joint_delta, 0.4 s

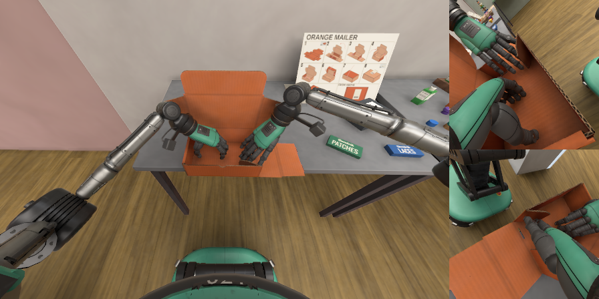R joints 78 47 -78 98 91 -80 -66, 474 -160 821, 16 -30 -94, -38 86 -34, 30, tips 56 104 74, 26 143 97, 5 154 102, -17 142 101, -40 123 85. L joints 44 28 -39 96 72 -81 -50, 475 53 797, 1 0 -100, 1 100 0, 68, tips 15 -5 124, 21 -88 125, 4 -87 125, -13 -88 122, -27 -91 109. Torso joints 213. Base. Head 0 43. Camera 149 0 1254, 61 0 -79, 0 -100 0

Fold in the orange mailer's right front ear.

R532543562516568459516501t500500500i500500500m500499500r500503496l500499501 L494499497489498505490498t500497501i500502500m500500500r500500500l500500500 B500500500
